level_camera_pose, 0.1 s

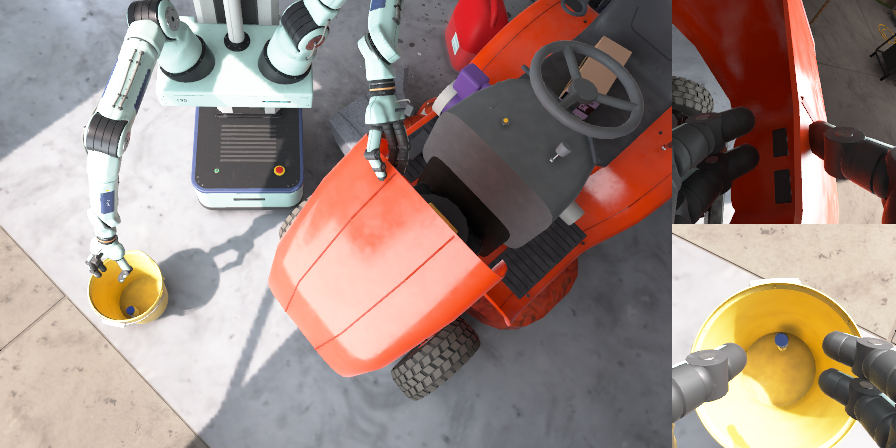R -638 1748 465, -14 89 -44, -95 0 31, 54, tips 0 -39 177, 15 37 178, -15 38 178. L 225 1030 548, 15 59 -79, -66 -53 -52, 34, tips 0 26 175, 15 -30 178, -15 -30 178. Camera 2180, 9 93 36, 100 -10 0
R341937366486589456405500531054t500500500i500500500m500500500 L556758387515559421434447448034t500500500i500500500m500500500

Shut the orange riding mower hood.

Rt500501500i500501500 L567764395515560421435446447019t500494499i500501500m500501500
